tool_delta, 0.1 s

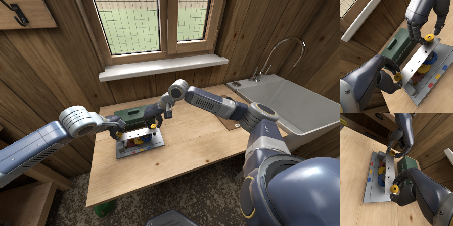R -80 456 387, 0 100 0, -99 0 12, 27, tips 15 26 124, 23 68 125, 5 68 125, -10 41 57, -22 41 51. L -237 455 336, 0 100 -1, -3 -1 -100, 27, tips 13 -24 124, 24 -67 125, 6 -66 125, -10 -41 57, -22 -40 52. Base. Head -18 43. Camera 544, 0 69 72, 100 0 0

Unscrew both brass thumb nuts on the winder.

R500500499500500543509t500496500i500506501m501504500r500499504l500499503 L500500500500501542510t501503500i500495501m500493500r500501503l501501505 B500500500
